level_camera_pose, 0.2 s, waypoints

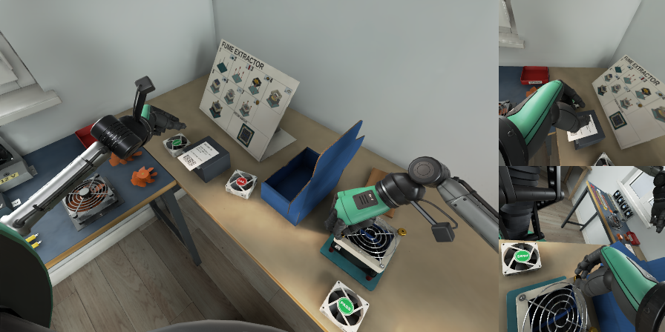R 217 530 260, -1 100 2, -100 -1 -7, 4, tips 13 37 124, 23 56 125, 6 55 123, -10 41 66, -22 39 60. L -189 403 509, 57 64 52, 68 0 -74, 8, tips 15 -31 124, 15 -63 125, 7 -44 75, -10 -40 66, -21 -39 60. Base. Head 15 48. Camera 651, 0 75 66, 100 0 0
R554632315499600502400499493004t500500500i500500500m500500500r500500500l500500500 L453601377557564552568500426008t500500500i500500500m500500500r500500500l500500500 B500500500 E500500

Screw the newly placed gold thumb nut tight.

R555636315500600500402500521005t502500501m500503504 L453601378556564552568500426008t500501500i500501500r500500499l500500499 E499500
